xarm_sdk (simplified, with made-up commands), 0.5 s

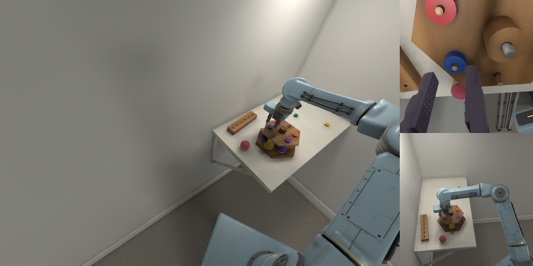R 618 115 128, 1 2 -100, -43 -90 -2, 31. Base. Camera 10 218 655, 59 28 -76, 43 -90 0
arm.set_servo_cartesian([618.1, 114.9, 128.4, -178.6, 0.3, -25.3])
arm.set_gripper_position(369)
base.move(0.0, 0.0, 0.0)

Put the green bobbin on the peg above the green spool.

arm.set_servo_cartesian([682.8, 78.7, 159.9, -178.7, 3.9, -24.9])
arm.set_gripper_position(417)
